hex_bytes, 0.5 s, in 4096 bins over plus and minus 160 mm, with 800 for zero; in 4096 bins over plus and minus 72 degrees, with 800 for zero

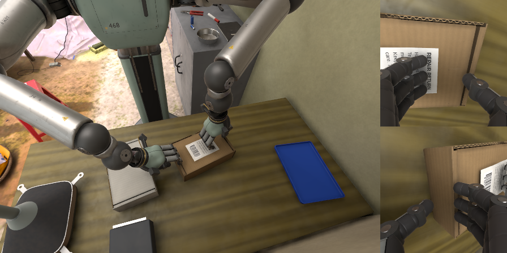R -57 604 254, 54 79 27, 71 -61 36, 27, tips 0 -23 145, 23 22 146, 0 22 147, -23 22 146. L 118 584 342, 12 99 2, 88 -12 46, 47, tips 0 35 145, 23 -30 146, 0 -29 146, -23 -30 146. Base. Camera 674, 2 82 57, 100 -2 0

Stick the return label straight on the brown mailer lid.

8027E481B800800800CEF8008008008007F17FF8007F28018007EA8067C051179D80080080092C8008008008007D88118007D78058007E98057FF800801
